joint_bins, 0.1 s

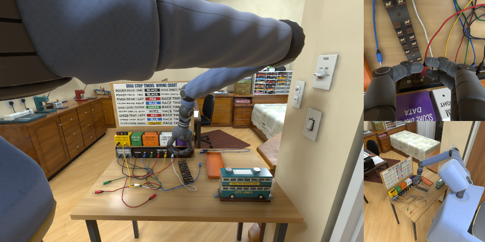R joints 96 61 -119 102 -54 2 48, 733 -433 79, 11 18 -98, 14 97 19, 3, tips 0 -14 159, 15 10 160, -15 13 161. Torso joints 794. Base. Camera -121 -425 556, 95 -4 -31, -5 -100 -2

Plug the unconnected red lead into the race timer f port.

126 126 125 124 132 130 121 0 128 128 128 128 128 128 128 128 128 126 128 128 128
